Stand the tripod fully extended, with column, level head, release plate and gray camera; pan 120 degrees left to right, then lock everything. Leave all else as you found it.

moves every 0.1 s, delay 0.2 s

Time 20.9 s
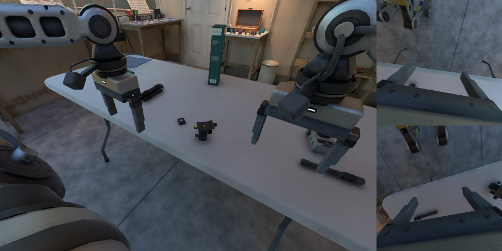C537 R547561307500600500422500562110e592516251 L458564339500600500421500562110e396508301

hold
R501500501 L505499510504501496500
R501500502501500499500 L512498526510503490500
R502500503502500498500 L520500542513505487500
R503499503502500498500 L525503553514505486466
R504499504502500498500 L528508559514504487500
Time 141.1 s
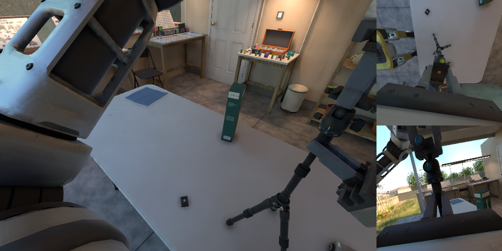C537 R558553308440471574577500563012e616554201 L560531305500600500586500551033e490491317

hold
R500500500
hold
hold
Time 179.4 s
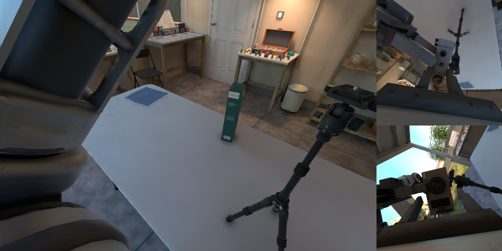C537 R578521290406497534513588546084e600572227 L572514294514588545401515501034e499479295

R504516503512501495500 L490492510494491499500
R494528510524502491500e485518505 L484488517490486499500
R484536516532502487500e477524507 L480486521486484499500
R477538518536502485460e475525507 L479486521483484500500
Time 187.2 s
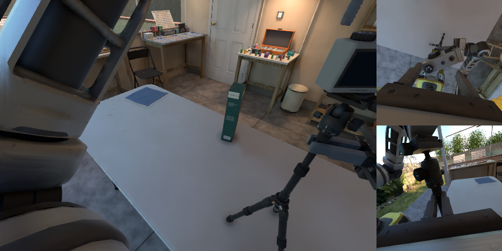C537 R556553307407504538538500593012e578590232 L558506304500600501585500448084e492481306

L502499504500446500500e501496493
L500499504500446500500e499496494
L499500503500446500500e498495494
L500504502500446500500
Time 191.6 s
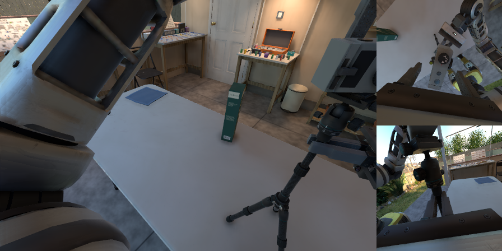C537 R556553307407504538538500593012e578590232 L559512306500600500499500400084e495488312

L500487499500446500500e501489488
L500490500501446500500e499489489
L500495500501446500500e498492492
L500499500500446500500e498495495
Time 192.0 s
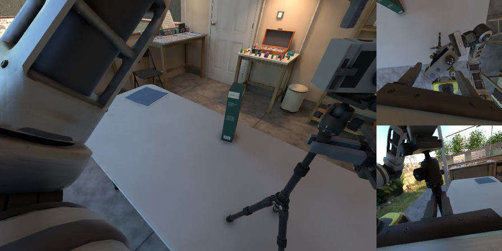C537 R556553307407503538538500593012e578590232 L559507306500600500558500418084e495485307

L500500500500446500500
L500500500500446500500e497495495
L500500500500445500500
L500500500500445500500e497494494
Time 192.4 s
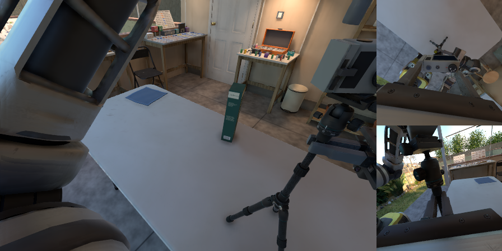C537 R556553307407504538538500593012e578590232 L559506306500600500599501485084e494482305

L500501500500446500500
L500504500501446500500e495494495
L500510500501446500500e494494497
L500513500500449499500e493495498
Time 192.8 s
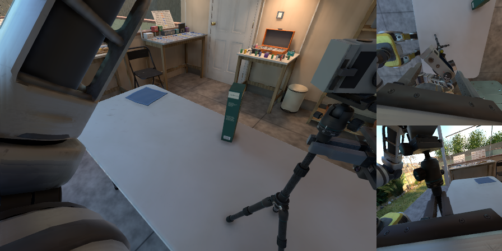C537 R556553307407504538538500593012e578590232 L559506306500600500579500562084e493480303

L500513500500454499500e494496499
L500509500500467500460e496497499
L500504500500484500460e498498499
L500501500500496500460
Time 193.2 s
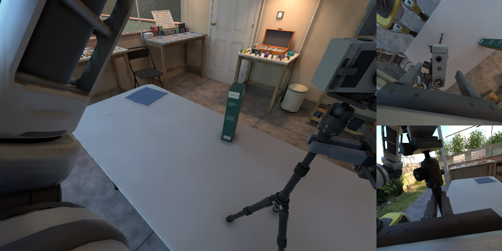C537 R556553307407504538538500593012e579590232 L559511306500600501515499599084e490477301

L500500500500500500484
hold
hold
L500500500499500500493
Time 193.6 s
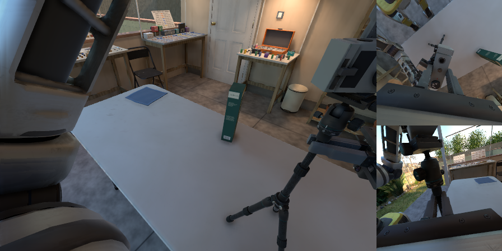C537 R556553307407504538538500593012e578590232 L559512306500600501501499600034e490477301

L500500500499500500504
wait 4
L500500499500523500500
L500500499500545500500e501505508
L500500500499553500500
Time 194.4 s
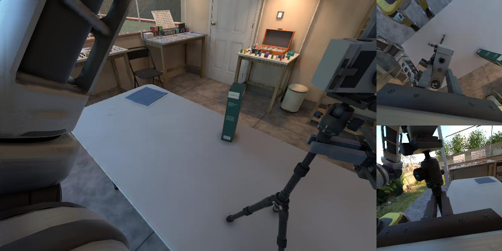C537 R556553307407504538538500593012e578590232 L559512306500600500501500600034e490477301

L500500500499554500500e501507508
L500500500499554500500
L500500499499554501500e502507507
L499500499499554501500
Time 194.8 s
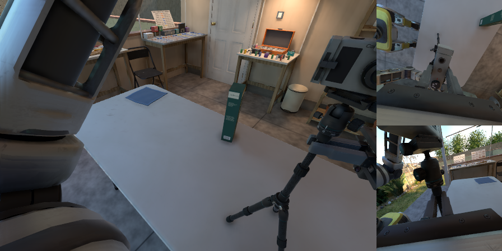C537 R556553307407504538538500593012e578590232 L559512306500600501567499574034e491480305

L499500499499554501500
L499500499499554501500e503508506
L499500500499554501500
L499500499499555501500e503506504
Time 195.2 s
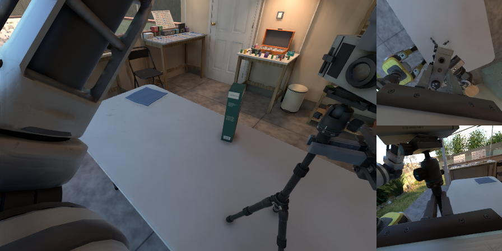C537 R556554307407504537538500593012e578590232 L559512306500600501600500502034e492483308

L499500500499554501500
L499500500500554501500
L499500500500553501500e503506503
L499500500500548501500
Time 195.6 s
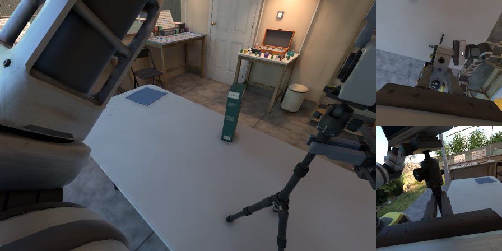C537 R556553307407504537537500593012e578590232 L559512306501600500570500429034e493486311

L498500500500541501500
L498500500500525501500
L499500501500509501540
L499500501500501501540
